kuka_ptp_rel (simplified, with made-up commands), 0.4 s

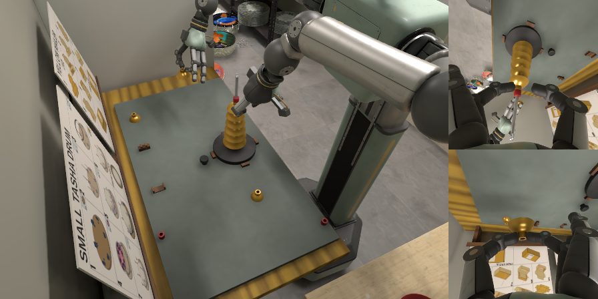R joints 114 76 -108 122 -61 -4 24, 545 -308 1068, 48 23 -85, -39 92 3, 10, tips 0 -16 129, 23 81 144, 0 12 131, -23 85 142. L joints 117 40 -99 126 -59 16 22, 442 32 1127, 10 -42 -90, 95 30 -4, 24, tips 0 22 129, 23 -101 131, 0 -20 131, -23 -101 131. Torso joints 774. Base. Camera 731 629 1680, -23 -63 -74, -94 34 0

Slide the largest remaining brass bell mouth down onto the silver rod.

R: PTP_REL {A1 5.81, A2 -5.41, A3 5.19, A4 2.76, A5 -4.17, A6 11.57, A7 -2.52}
R: GRIP(0.0)
R: SET_index({index_x 0.0, index_y -2.6, index_z 0.4})
R: SET_ring({ring_x 0.0, ring_y -5.9, ring_z 2.8})
L: PTP_REL {A1 -4.12, A2 4.83, A3 -5.47, A4 -6.90, A5 2.37, A6 -4.40, A7 -6.82}
L: GRIP(25.1)
L: SET_index({index_x 0.0, index_y -1.7, index_z -1.7})
L: SET_ring({ring_x 0.0, ring_y 1.6, ring_z 1.6})
SET_torso({t1 1.9})
